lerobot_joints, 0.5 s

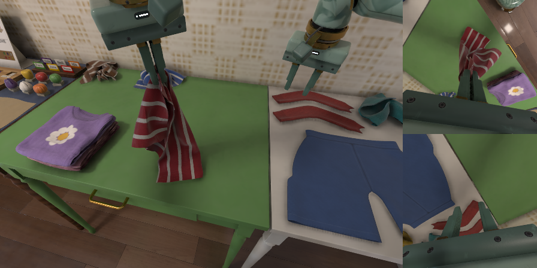R joints 124 18 -106 63 -107 101 -148, 660 -135 1003, 17 0 -99, 34 94 6, 34. L joints 144 38 -102 107 -100 109 -115, 484 156 1093, 18 -1 -98, -55 83 -11, 3. Torso joints 219. Base. Head 12 45. Camera 200 17 1254, 69 15 -71, 21 -98 0
{"right_j1.pos": 123.8, "right_j2.pos": 17.7, "right_j3.pos": -105.8, "right_j4.pos": 63.0, "right_j5.pos": -106.6, "right_j6.pos": 100.6, "right_j7.pos": -147.9, "right_grip.pos": 31, "left_j1.pos": 144.1, "left_j2.pos": 37.9, "left_j3.pos": -102.5, "left_j4.pos": 106.6, "left_j5.pos": -100.2, "left_j6.pos": 108.5, "left_j7.pos": -114.5, "left_grip.pos": 3, "t1.pos": 218.9, "forward.pos": 0.0, "left.pos": 0.0, "turn_left.pos": 0.0, "pan.pos": 12.0, "tilt.pos": 45.1}

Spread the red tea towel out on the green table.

{"right_j1.pos": 123.8, "right_j2.pos": 17.7, "right_j3.pos": -105.8, "right_j4.pos": 63.0, "right_j5.pos": -106.6, "right_j6.pos": 100.6, "right_j7.pos": -147.9, "right_grip.pos": 31, "left_j1.pos": 144.0, "left_j2.pos": 37.8, "left_j3.pos": -102.5, "left_j4.pos": 106.6, "left_j5.pos": -100.4, "left_j6.pos": 108.3, "left_j7.pos": -114.4, "left_grip.pos": 2, "t1.pos": 218.9, "forward.pos": 0.0, "left.pos": 0.1, "turn_left.pos": 0.0, "pan.pos": 12.0, "tilt.pos": 45.0}
